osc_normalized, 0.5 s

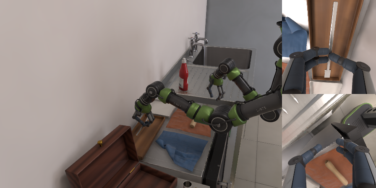R 402 -357 75, -3 1 -100, -80 60 3, 36, tips 0 -27 145, 12 26 147, -12 26 147. L 760 35 70, 0 0 -100, 99 -10 0, 0, tips 0 9 128, 12 -8 131, -12 -8 131. Base. Camera 413 1146 856, 27 -85 -46, -96 -28 -5

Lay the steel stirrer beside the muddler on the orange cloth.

[0.000, 0.000, 0.000, 0.000, 0.000, 0.000, 0.57, 0.000, 0.026, 0.000, 0.000, -0.029, 0.000, 0.000, -0.029, 0.000, -0.161, -0.105, 0.018, 0.002, -0.029, 0.000, 0.99, 0.000, -0.013, -0.007, 0.000, 0.006, -0.009, 0.000, 0.000, 0.000, 0.000, 0.000, 0.000]
